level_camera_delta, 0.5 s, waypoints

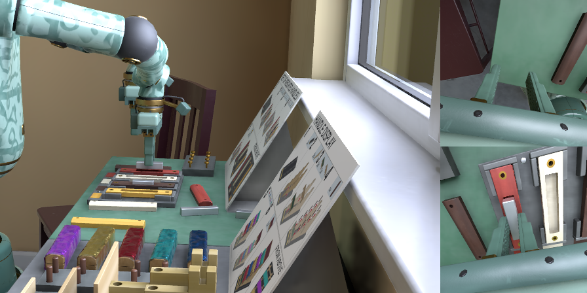R -157 406 1735, 0 100 0, -2 0 -100, 15. L -214 371 1946, 0 100 1, -1 1 -100, 40. Camera 460, 1 21 98, 100 -4 0

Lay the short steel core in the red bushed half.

R501514501500500500485 L500500500
